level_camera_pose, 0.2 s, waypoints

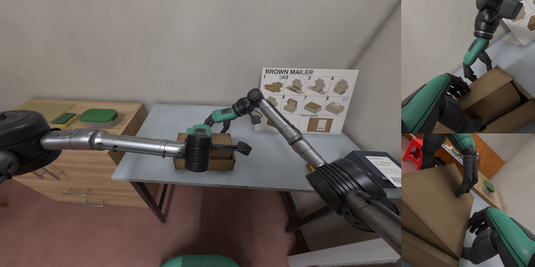R 62 414 433, -21 98 1, -98 -21 2, 37, tips 15 21 125, 21 72 125, 4 73 125, -13 73 122, -28 75 109. L 14 367 323, 1 96 28, -1 28 -96, 61, tips 15 -8 125, 21 -83 125, 4 -85 125, -12 -84 121, -28 -85 109. Base. Head 0 34. Camera 469, 0 69 72, 100 0 0
R515603358479598501402479502037t500500500i500500500m500500500r500500500l500500500 L503592331501596528499528404061t500500500i500500500m500500500r500500500l500500500 B500500500 E500500

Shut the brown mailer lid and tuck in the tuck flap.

R515604358479598501402479501036i500501500m500499500 L503593330501598520499520402046t500492499i500503500m500502500r500505500l500504500
